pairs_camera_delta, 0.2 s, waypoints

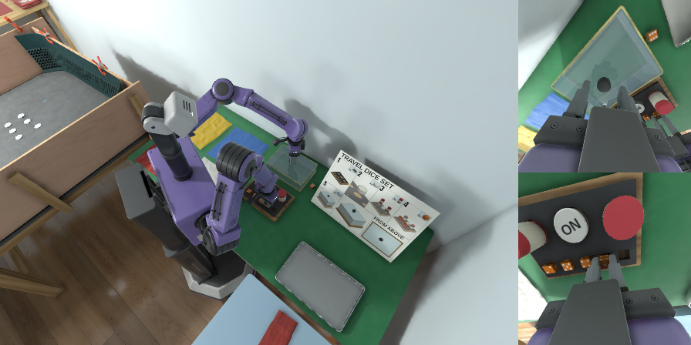R 38 141 1202, 5 53 85, 77 52 -37, 18. L 162 -73 1246, 3 54 84, -4 84 -54, 52. Base. Camera 1146, -4 -54 -84

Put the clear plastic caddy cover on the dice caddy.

R: position x=+0 y=+2 z=+3 rotation rx=+0.0 ry=+0.0 rz=+0.0 grip=-8 | L: position x=+0 y=+4 z=+6 rotation rx=+0.0 ry=-0.3 rz=-0.4 grip=-3 | base forward=+0 left=+0 turn_left=+0.0
